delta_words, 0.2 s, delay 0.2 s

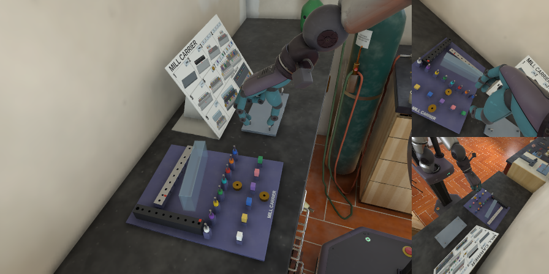R 67 427 503, 0 100 0, -95 0 31, 37, tips 15 20 124, 24 73 125, 6 73 125, -10 40 67, -21 39 60. Base. Camera 673, -9 68 73, 99 13 0

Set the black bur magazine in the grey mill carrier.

R left 69 down 29 near 29 ccw 24t500500500i500500500m500500500r500500500l500500500 B500500500
